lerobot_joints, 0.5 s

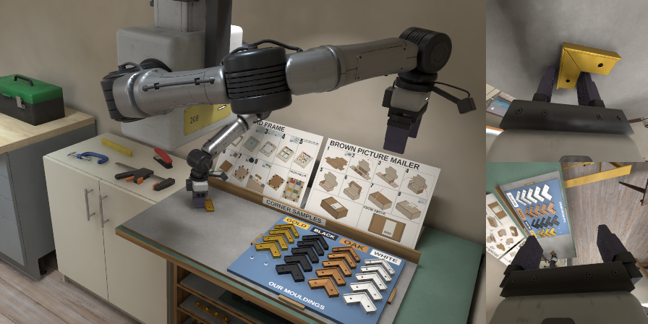R joints 108 14 -93 73 -73 96 -121, 584 -35 589, 0 0 -100, 0 -100 0, 94. L joints -22 56 -93 113 -27 -61 151, -138 271 28, 0 0 -100, 71 -70 0, 40. Torso joints 623. Base. Camera 732 -906 902, -46 78 -43, 84 53 7
{"right_j1.pos": 108.4, "right_j2.pos": 14.3, "right_j3.pos": -93.2, "right_j4.pos": 73.0, "right_j5.pos": -73.4, "right_j6.pos": 96.5, "right_j7.pos": -120.9, "right_grip.pos": 100, "left_j1.pos": -21.9, "left_j2.pos": 55.9, "left_j3.pos": -92.6, "left_j4.pos": 113.3, "left_j5.pos": -27.4, "left_j6.pos": -61.1, "left_j7.pos": 151.0, "left_grip.pos": 43, "t1.pos": 622.9, "forward.pos": 0.0, "left.pos": 0.0, "turn_left.pos": 0.0}

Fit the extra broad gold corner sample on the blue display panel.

{"right_j1.pos": 108.4, "right_j2.pos": 14.3, "right_j3.pos": -93.2, "right_j4.pos": 73.0, "right_j5.pos": -73.4, "right_j6.pos": 96.5, "right_j7.pos": -120.9, "right_grip.pos": 100, "left_j1.pos": -21.8, "left_j2.pos": 55.9, "left_j3.pos": -92.7, "left_j4.pos": 113.2, "left_j5.pos": -27.4, "left_j6.pos": -61.1, "left_j7.pos": 150.6, "left_grip.pos": 0, "t1.pos": 622.9, "forward.pos": 0.0, "left.pos": 0.0, "turn_left.pos": 0.0}
